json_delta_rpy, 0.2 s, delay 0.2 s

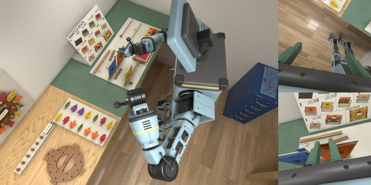R 493 -255 995, 81 -22 -54, -27 -96 0, 21. L 283 320 1229, 0 0 -100, 0 -100 0, 110. Base. Camera 260 647 2120, 2 -46 -89, -98 -16 6

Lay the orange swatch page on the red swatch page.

{"right": {"position": {"x": 0.3, "y": 0.0, "z": 15.9}, "grip": 0.00}}
